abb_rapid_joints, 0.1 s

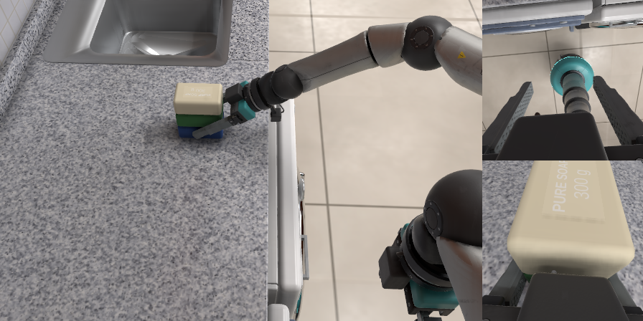R joints 91 49 -139 54 -129 -6 -111, 634 -439 923, 83 0 -56, 0 -100 0, 62. L joints 113 30 -84 106 -66 100 -101, 338 49 1152, 0 0 -100, 0 -100 0, 80. Torso joints 272. Camera 514 238 1697, 2 -59 -80, -100 -4 0
T_ROB_R: MoveAbsJ [91.3,49.2,-139.4,53.8,-129.3,-6.5,-110.9], vmax, fine, tool0;
T_ROB_R: g_MoveTo 61.9;
T_ROB_L: MoveAbsJ [112.9,30.2,-84.3,106.1,-65.9,100.4,-100.8], vmax, fine, tool0;
T_ROB_L: g_MoveTo 80.0;
Set_torso [272.4];

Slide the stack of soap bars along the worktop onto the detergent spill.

T_ROB_R: MoveAbsJ [91.6,48.9,-141.0,53.1,-129.1,-6.9,-109.8], vmax, fine, tool0;
T_ROB_R: g_MoveTo 52.0;
T_ROB_L: MoveAbsJ [112.9,30.1,-84.4,106.0,-65.9,100.4,-100.8], vmax, fine, tool0;
